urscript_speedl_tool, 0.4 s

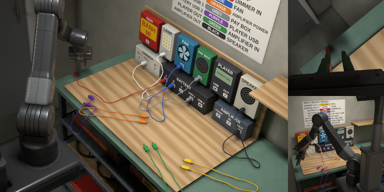R -221 1275 1815, -4 91 41, 100 0 9, 28. Base. Camera 1357, 5 63 78, 100 -7 0

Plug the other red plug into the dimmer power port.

speedl(in_tool([0.009, -0.048, 0.020, 0.05, -0.01, -0.12]), a=5)
rq_move(190)
set_base([0.000, 0.000, 0.000])
